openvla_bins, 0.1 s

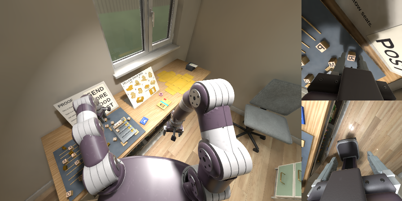R 147 233 705, 0 67 74, 100 6 -5, 94. L -432 166 929, 1 67 74, 12 -73 67, 38. Base. Camera 859, 0 -67 -74

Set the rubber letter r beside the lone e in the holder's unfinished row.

128 128 128 128 128 128 255 128 130 130 128 128 128 103 128 128 128
